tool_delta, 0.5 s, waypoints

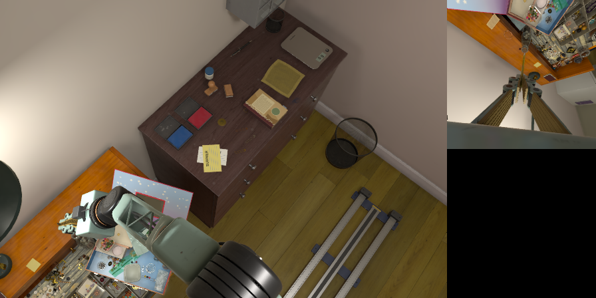R -428 1246 262, -66 75 1, -2 0 -100, 6. Base. Camera 1561, 5 92 39, 100 -6 0

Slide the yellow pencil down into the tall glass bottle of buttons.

R549500556500500500494 B500500500
